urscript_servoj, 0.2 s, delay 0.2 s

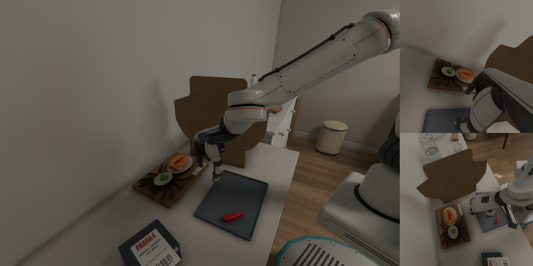R joints -55 12 108 -58 57 73, 475 407 144, -1 2 -100, 99 -12 -1, 46, tips 21 20 177, 22 112 178, 9 62 105, -14 57 94, -30 55 84. Torso joints 429. Camera 86 725 549, 71 -53 -46, -61 -79 -3
servoj([-0.9515, 0.2027, 1.8917, -1.0181, 0.9911, 1.2760])
rq_move(169)
set_thumb([0.021, 0.020, 0.177])
set_index([0.022, 0.112, 0.178])
set_middle([0.009, 0.062, 0.105])
set_ring([-0.014, 0.057, 0.094])
set_little([-0.030, 0.055, 0.084])
set_torso([0.429])

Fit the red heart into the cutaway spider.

servoj([-1.1440, 0.1954, 2.0007, -1.0942, 1.1812, 1.5818])
set_index([0.022, 0.113, 0.178])
set_ring([-0.014, 0.057, 0.093])
